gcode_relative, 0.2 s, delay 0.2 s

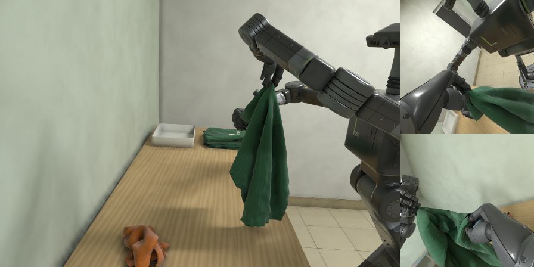R 468 -91 400, -30 95 -3, 94 30 14, 0, tips 9 51 119, 18 55 125, 4 60 128, -12 51 122, -28 52 109. L 428 33 548, 5 -32 -94, 76 63 -18, 0, tips 10 -49 120, 22 -55 125, 4 -59 127, -12 -50 122, -27 -53 109. Base. Camera 610 1054 678, 4 -96 -29, -100 -6 5

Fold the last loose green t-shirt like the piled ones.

T1 G91 G1 X1.2 Y-7.4 Z11.0 A-1.5 B-3.9 C-3.7 S0.0
T2 G91 G1 X0.6 Y1.5 Z-4.1 A0.1 B1.2 C3.8 S0.0
